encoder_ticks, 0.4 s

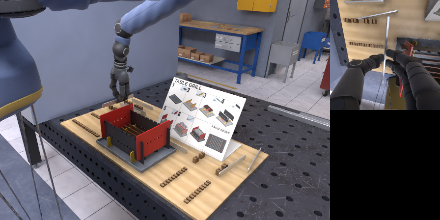R joints 96 38 -121 118 -53 -11 -85, 648 -132 199, 8 16 -98, -34 -92 -18, 0, tips 0 -12 176, 15 10 178, -15 10 178. Torso joints 892. Base. Camera -388 -810 725, 83 34 -44, 38 -92 2
3139,2481,666,3388,1447,1923,1081,0,0,-12,176,15,10,178,-15,10,178,892,0,0,2048

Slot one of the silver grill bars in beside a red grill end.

3156,2603,644,3500,1469,1886,1041,0,0,0,171,15,1,174,-15,0,174,893,0,0,2048
